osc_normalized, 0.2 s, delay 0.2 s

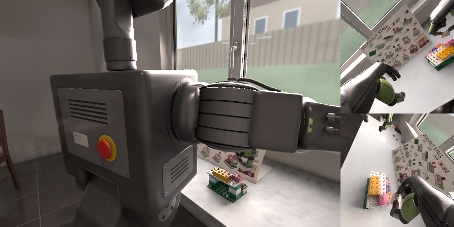R 417 -176 885, -3 0 -100, 76 65 -2, 11, tips 18 29 107, 18 64 108, 6 44 66, -10 42 59, -22 41 53. L 405 104 947, 0 0 -100, -94 34 0, 40, tips 15 -19 125, 24 -74 126, 6 -74 125, -10 -40 66, -21 -39 59. Base. Camera -236 -300 1234, 80 56 -22, 56 -82 -3

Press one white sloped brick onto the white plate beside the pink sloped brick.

[-0.023, 0.079, 0.015, 0.014, -0.008, 0.228, 1.00, 0.000, 0.000, 0.000, 0.000, 0.000, 0.000, 0.000, 0.000, 0.000, 0.000, 0.000, 0.000, 0.000, 0.000, 0.000, 0.000, 0.000, 0.000, 0.000, 0.000, 0.000, 0.16, 0.000, 0.000, 0.000, 0.000, 0.000, 0.000, 0.000, 0.000, 0.000, 0.000, 0.000, 0.000, 0.000, 0.000, 0.000, 0.000, 0.000, 0.000]
